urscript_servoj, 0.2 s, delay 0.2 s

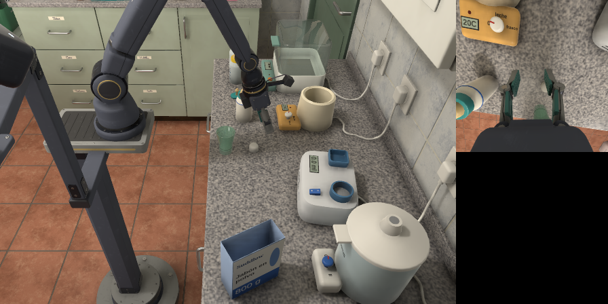R joints -11 29 1 124 -5 10 5, 510 87 70, 30 6 -95, 21 -98 0, 47. Camera 391 -760 743, 1 73 -68, 100 0 1
servoj([-0.1960, 0.5030, 0.0243, 2.1631, -0.0865, 0.1683, 0.0845])
rq_move(130)

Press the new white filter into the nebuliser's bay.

servoj([-0.2071, 0.4876, -0.0019, 2.1992, -0.0800, 0.1388, 0.1038])
